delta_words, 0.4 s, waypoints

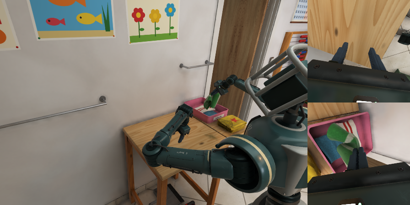R 487 529 1294, -34 74 57, -40 -67 63, 4. L 144 625 840, -13 97 22, 51 26 -82, 56. Base. Camera 762, 0 43 90, 100 -1 0

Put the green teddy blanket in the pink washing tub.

R left 18 down 20 away 112 tipaway 14 tipleft 9 open 2 L right 0 B500500500
